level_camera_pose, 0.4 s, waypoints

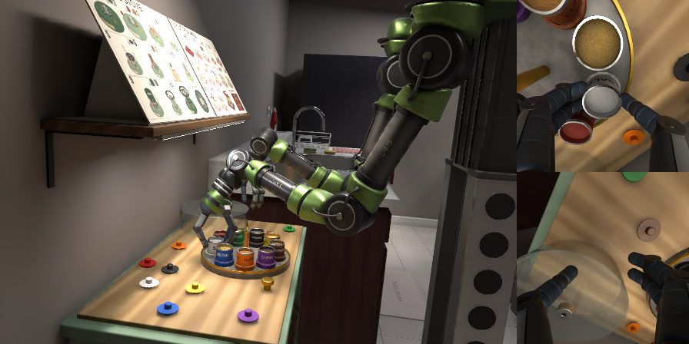R -10 357 1386, 0 100 1, 51 1 -86, 65, tips 0 -42 145, 12 40 146, -12 40 147. L -102 408 1094, 0 100 0, -93 0 -37, 38, tips 0 28 145, 12 -28 146, -12 -27 146. Base. Camera 477, 1 18 98, 100 -5 0
R497589596500600501551501414065t500500500i500500500m500500500 L474602523500600500407500463038t500500500i500500500m500500500 B500500500

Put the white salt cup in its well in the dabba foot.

R497589597500600501551501414065i500501500 L474602524500600500407500463040t500502500i500498500m500498500
